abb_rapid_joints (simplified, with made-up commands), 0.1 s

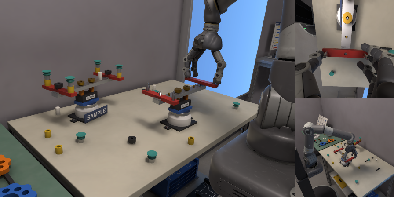R joints 71 11 41 107 -26 80 -52, 447 -242 183, 0 9 -100, 100 1 0, 126, tips 0 -72 176, 30 53 179, 0 77 177, -30 51 178. Torso joints 680. Base. Camera -74 634 428, 64 -68 -34, -71 -70 6
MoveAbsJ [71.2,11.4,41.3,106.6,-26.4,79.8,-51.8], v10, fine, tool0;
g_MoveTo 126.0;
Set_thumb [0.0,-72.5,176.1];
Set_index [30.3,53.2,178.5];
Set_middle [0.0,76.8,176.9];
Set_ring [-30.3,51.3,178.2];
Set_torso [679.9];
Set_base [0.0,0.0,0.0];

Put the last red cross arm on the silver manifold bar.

MoveAbsJ [71.1,11.7,41.2,107.1,-26.2,78.9,-51.4], v40, fine, tool0;
g_MoveTo 111.0;
Set_thumb [0.0,-62.7,177.4];
Set_index [30.3,53.6,178.5];
Set_middle [0.0,61.0,178.9];
Set_ring [-30.3,51.6,178.2];
Set_base [0.1,0.0,0.0];
